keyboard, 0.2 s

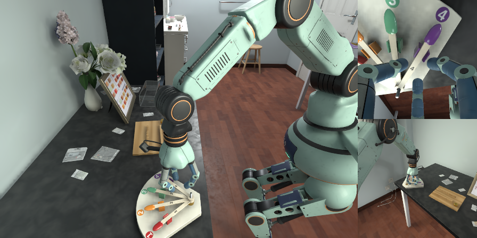R 2 472 407, 5 100 -4, 69 0 72, 34, tips 0 -24 146, 22 13 147, -21 13 147. Base. Camera 1256, 1 53 85, 100 -1 0

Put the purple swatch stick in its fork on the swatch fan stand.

> r9 j1 z3 thumb 0 -1 0
